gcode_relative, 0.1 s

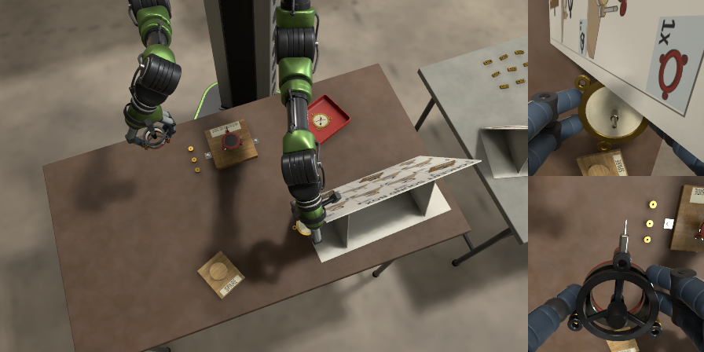R 561 -24 279, 0 0 -100, -71 70 0, 50, tips 0 -34 145, 12 32 147, -12 34 147. L 661 419 187, 0 0 -100, 78 63 0, 51, tips 0 34 145, 12 -35 147, -12 -33 146. Base. Camera 1036 419 1341, -38 -12 -92, -27 96 -1

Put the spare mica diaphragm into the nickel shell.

T1 G91 G1 X-0.2 Y0.5 Z0.1 A0.0 B0.0 C0.0 S34.9
T2 G91 G1 X2.5 Y-4.5 Z0.5 A0.0 B0.0 C0.0 S36.0
